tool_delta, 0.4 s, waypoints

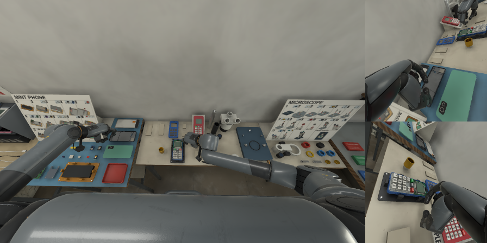R 44 711 311, 6 99 12, -81 -2 59, 6, tips 17 30 107, 25 62 109, 6 43 75, -13 40 66. L -411 618 310, 1 100 1, -58 1 -81, 2, tips 17 -33 108, 25 -60 109, 6 -44 75, -13 -40 67. Base. Camera 758, 0 83 56, 100 0 0

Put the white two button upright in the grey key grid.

R473494513491496454501t500500500i500500500m500500500r500500500 L500500500500500500501t500500500i500500500m500500499r500500500 B500500500
